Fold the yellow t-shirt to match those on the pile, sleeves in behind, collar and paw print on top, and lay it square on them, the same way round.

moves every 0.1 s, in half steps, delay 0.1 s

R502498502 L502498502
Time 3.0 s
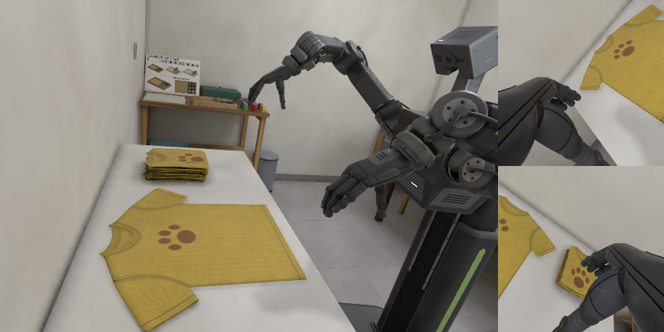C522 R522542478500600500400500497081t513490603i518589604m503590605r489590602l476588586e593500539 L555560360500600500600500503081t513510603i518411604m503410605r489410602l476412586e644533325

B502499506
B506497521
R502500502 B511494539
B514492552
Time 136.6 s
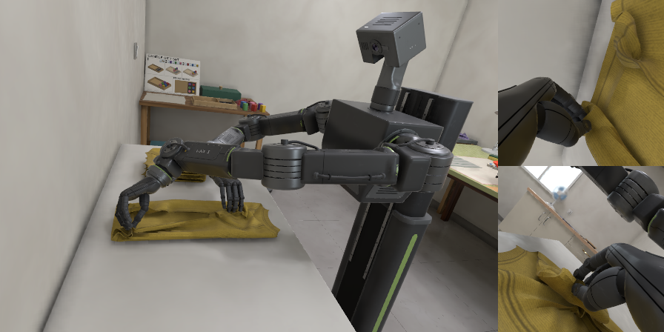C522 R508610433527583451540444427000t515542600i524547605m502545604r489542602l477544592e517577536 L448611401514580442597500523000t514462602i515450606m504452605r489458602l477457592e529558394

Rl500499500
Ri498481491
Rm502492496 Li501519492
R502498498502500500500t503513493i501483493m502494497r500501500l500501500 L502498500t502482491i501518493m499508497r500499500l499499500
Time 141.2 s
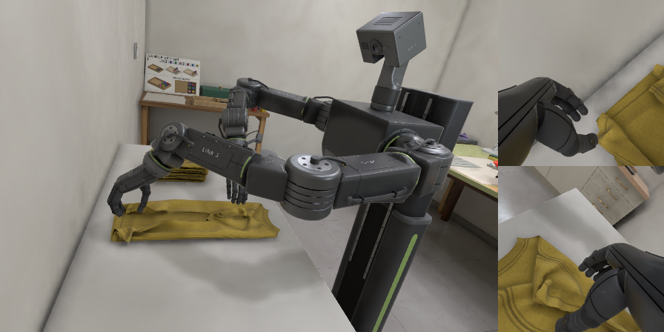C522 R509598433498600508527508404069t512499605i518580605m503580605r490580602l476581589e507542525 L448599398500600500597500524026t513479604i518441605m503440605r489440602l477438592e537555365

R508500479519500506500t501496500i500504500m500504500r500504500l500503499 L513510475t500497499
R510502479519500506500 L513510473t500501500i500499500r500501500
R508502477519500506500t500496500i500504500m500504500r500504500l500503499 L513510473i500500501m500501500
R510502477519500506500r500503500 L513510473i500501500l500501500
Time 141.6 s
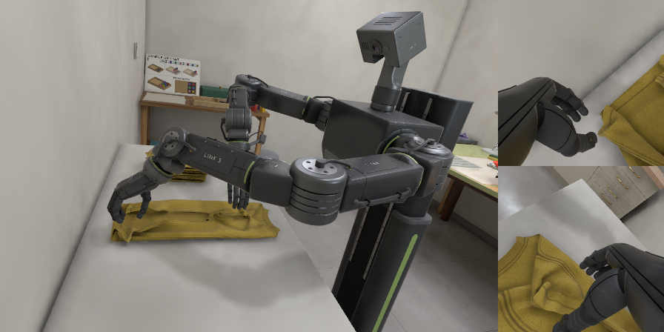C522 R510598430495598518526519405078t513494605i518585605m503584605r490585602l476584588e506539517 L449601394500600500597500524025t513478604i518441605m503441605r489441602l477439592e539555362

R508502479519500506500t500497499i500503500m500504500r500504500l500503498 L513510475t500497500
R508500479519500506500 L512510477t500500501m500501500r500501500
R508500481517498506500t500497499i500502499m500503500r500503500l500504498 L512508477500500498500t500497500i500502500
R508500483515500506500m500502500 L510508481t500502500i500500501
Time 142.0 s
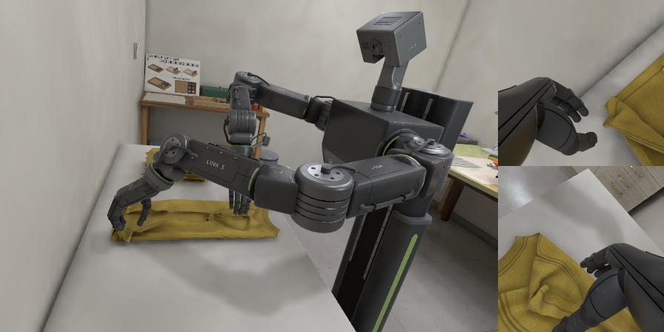C522 R510598427492596529526530408081t513491604i518586605m503588605r489589602l477585587e505536509 L451603391500600500597500524023t513478605i518443605m503442605r489442602l477440592e540556359

L508504485
R505500494506500503500 L505502492t500502500i500499500
hold
hold
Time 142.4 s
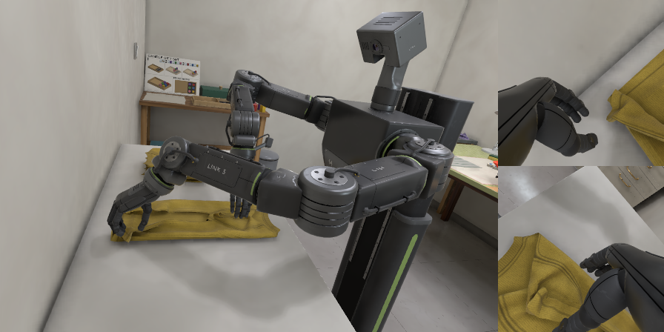C522 R511599426491594533525534409081t513490603i518586605m503589605r489590602l476588586e505535505 L452604388501600500597499524024t513479604i518442606m503442605r489442602l477440592e541556358

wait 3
R502500502 L502498502
R500500504
hold
L502498502
hold
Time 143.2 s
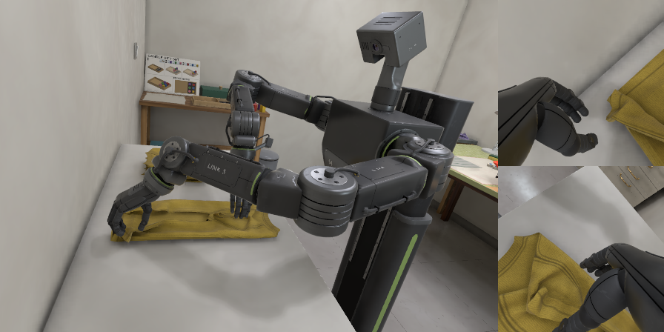C522 R511599426491594533526534410081t512490603i518586605m503589605r489590602l476588586e505535505 L452604389501600500597499524024t513479604i518442605m503442605r489442602l477440592e541556358

L502498502
hold
hold
hold
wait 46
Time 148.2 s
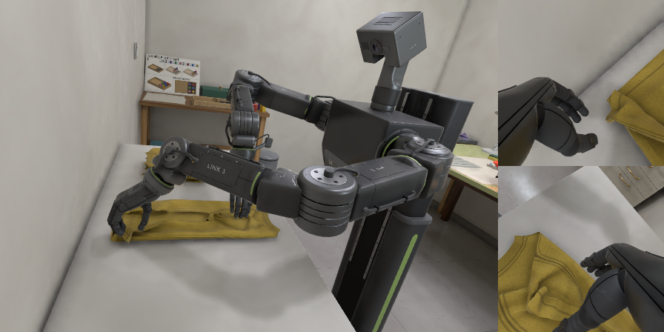C522 R511599426491594533526534410081t512490603i518588605m503589605r489590602l476588586e505535505 L451604389501600500597499524024t513479604i518442605m503442605r489442602l477440592e541556358

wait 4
R506506505 L504506500500500502500
R507514509 L506512501
R509520513 L508520501
R506522515e499506508 L508522503500500502500
R506522517 L508524503500500504500
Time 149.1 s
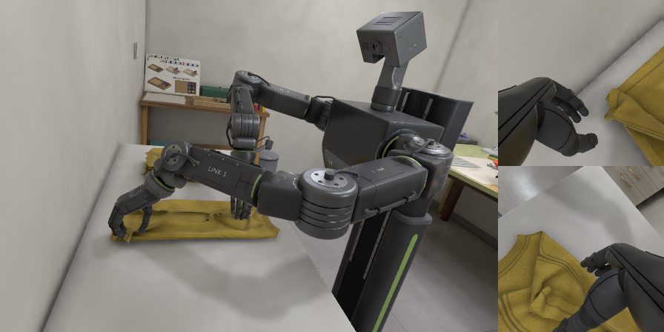C522 R511601428491594533525534410081t512490603i518588605m503589605r489590602l476588586e505536506 L452606389500600500597500524024t513479604i518442605m503442605r489442602l477440592e542558357

R506522519 L508522503
R506520519 L506520503
R504518521 L506516503
R502516520 L506514503500500502500
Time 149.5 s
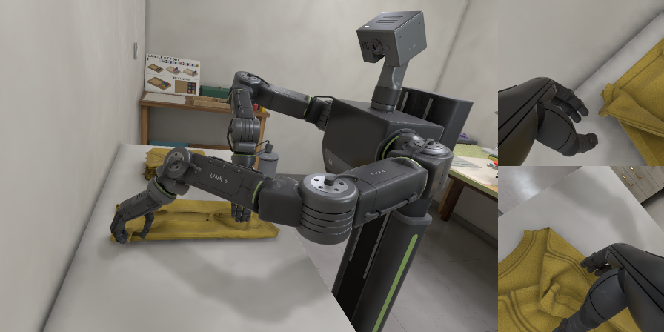C522 R512605430491594533526534410081t512490603i518588605m503589605r489590602l476588586e505537508 L453609389498600500597502524024t513479604i518442605m503442605r489442602l477440592e542559357

R502514522 L504512504
R501512524 L503508506
R501508526 L501504510
R499506528 L498502518
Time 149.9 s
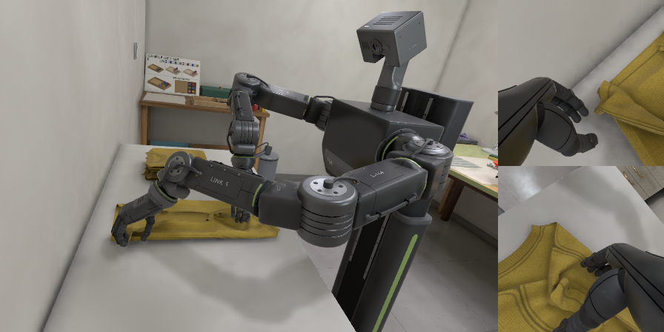C522 R512607434491594533525534410081t512490603i518588605m503589605r489590602l476588586e505538511 L453611390498600500597502524024t513479604i518442605m503442605r489442602l477440592e542560357

R497504528 L497500526
R495504530 L494500534
R493502529 L494500536
R493502531 L492500535
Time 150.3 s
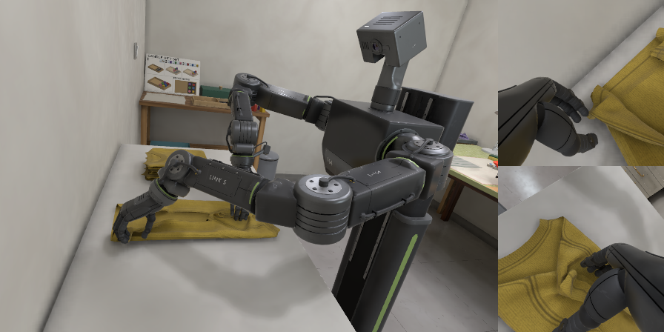C522 R511608438491594533526534410081t512490603i518588605m503589605r489590602l476588586e505539516 L452612394498600500597502524024t513479604i518442605m503442605r489442602l477440592e541561360

R495500532 L492500533
R494500534 L493500531
R494500534 L493500529e487498525
R494500534 L493500527e487498525
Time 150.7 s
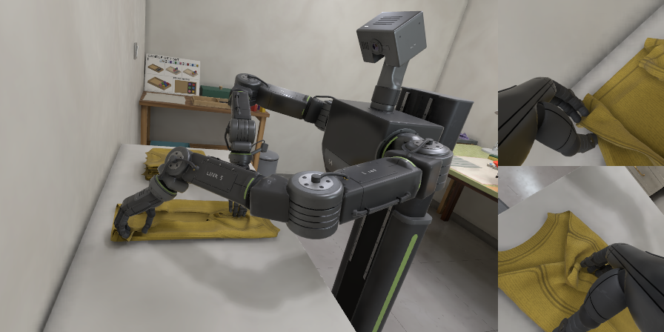C522 R510608443491594533525534409081t512490603i518588605m503589605r489590602l476588586e506539521 L450612399498600500597502524024t513479604i518442605m503442605r489442602l477440592e539561364

R494500534 L493500527e487496525
R492500535 L493500527
R494500536e511496531 L493500527
R494502536 L493502527
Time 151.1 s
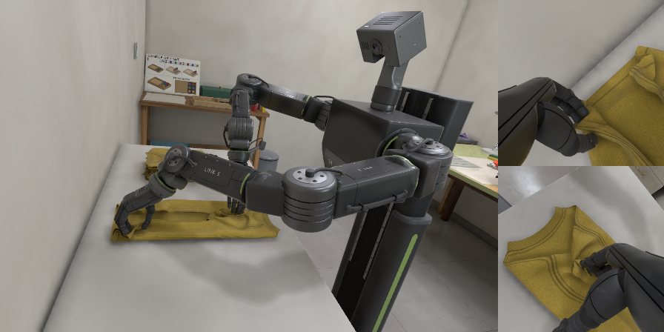C522 R509608448491594533525534409081t512490603i518588605m503589605r489590602l476588586e508540526 L449612403498600500597502524024t513479604i518442605m503442605r489442602l477440592e537561367

R494502534 L493502527
R493502531 L493502525
R493502531 L493504525
R494502534 L493504523
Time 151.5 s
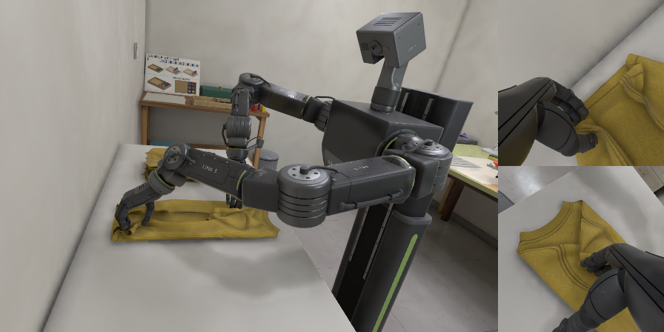C522 R507608453491594533526534409081t512490603i518588605m503589605r489590602l476588586e510539530 L448613407498600499597502524024t513479604i518442605m503442605r489442602l477440592e535561371

R494502536 L493504525
R494502538 L493504523
R494502536 L493504523
R495502530 L496502520
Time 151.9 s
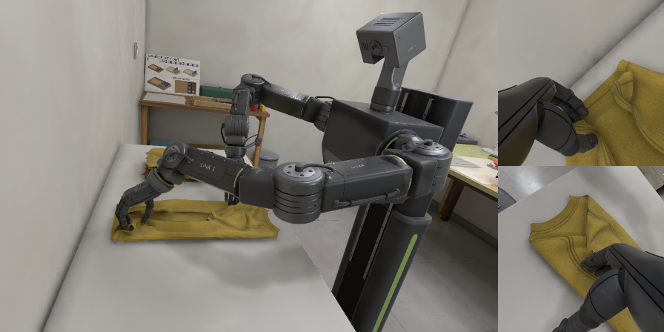C522 R506609459491594533526534409081t512490603i518588605m503589605r489590602l476588586e512540536 L446614411498600499597502524024t513479604i518442605m503442605r489442602l477440592e534562375

R495500524 L497500514
R498498516 L499496510
R499492512 L501492506
R499488508 L502486504
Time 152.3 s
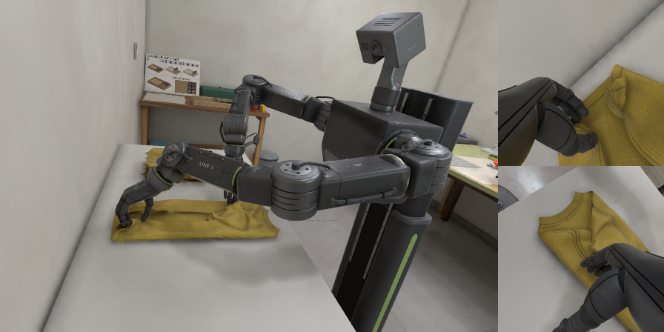C522 R505609462491594533526534410081t512490603i518588605m503589605r489590602l476588586e513541539 L445614413498600499597502524024t513479604i518442605m503442605r489442602l477440592e533562377

R499482506 L502482502
R502476504 L502476502
R502472504 L502472502
R502470502e504480502 L502468500
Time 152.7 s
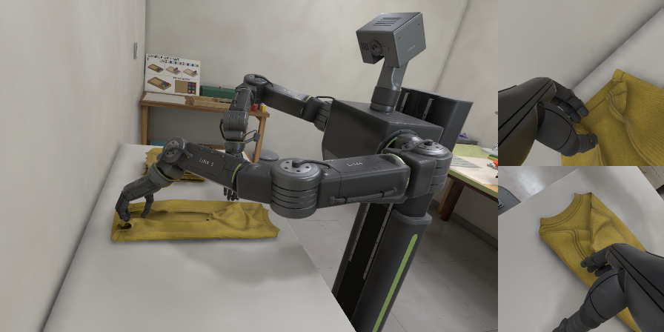C522 R505606463491594533526534409081t512490603i518588605m503589605r489590602l476588586e514540540 L445611413497600500597503524024t513479604i518442605m503442605r489442602l477440592e533561377

R502468502e504480502 L504466500
R502466500 L504464498
R502466500 L502464498
R502474500 L502472498
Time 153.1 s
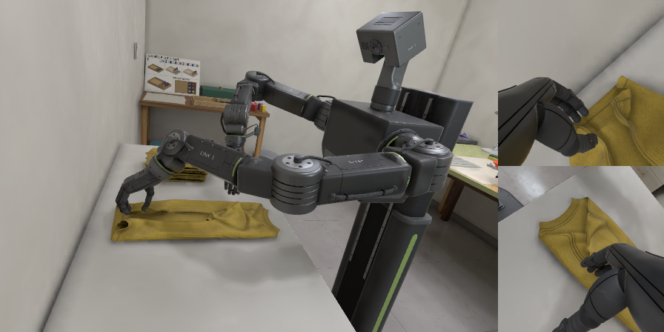C522 R505601463491594533526534409081t512490603i518588605m503589605r489590602l476588586e515537540 L445606414497600499597503524024t513479604i518442605m503442605r489442602l477440592e533558376

hold
hold
R502496498
hold
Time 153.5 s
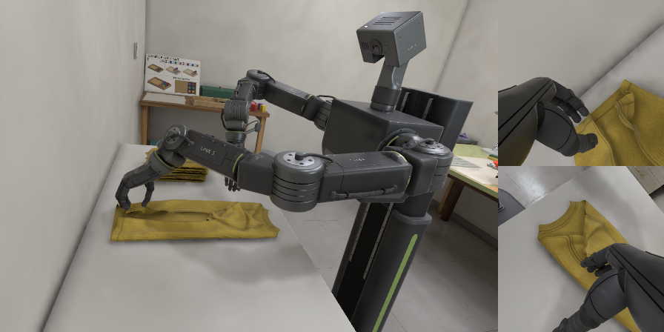C522 R505599463491594533526534410081t512490603i518588605m503589605r489590602l476588586e515536541 L445604414498600499597502524024t513479604i518442605m503442605r489442602l477440592e532557376

hold
hold
hold
L502498498
R502498498
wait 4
L504498498
hold
hold
hold
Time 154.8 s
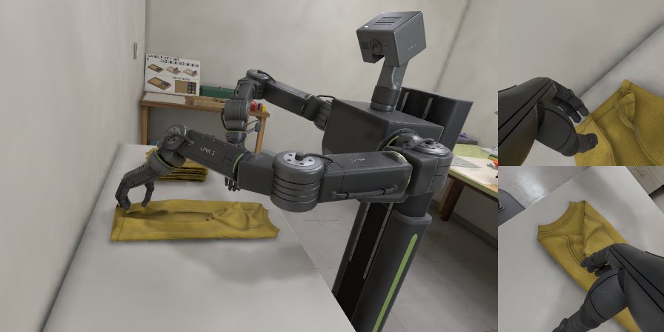C522 R505599463491594533526534410081t512490603i518588605m503589605r489590602l476588586e515536540 L445604413498600500597503524024t513479604i518442605m503442605r489442602l477440592e533557376

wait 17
R490496495498510500500t500502501i500499500m500498500r500498500l500498501 L503496492502502500500t500501500m500499500r500499500
R481492494496518500500t500504502i500497501r500497500 L501494486t500502500i500499500m500498500r500498500l500499500
R469488491494526499500t500506502i500499500m501500500r500496500l500497502 L502492480502504500500
R463486488494530501500t500512502i500498500m500499500r500495500l500497502 L502492478502504498500t500502500i500498500m500498500l500498500
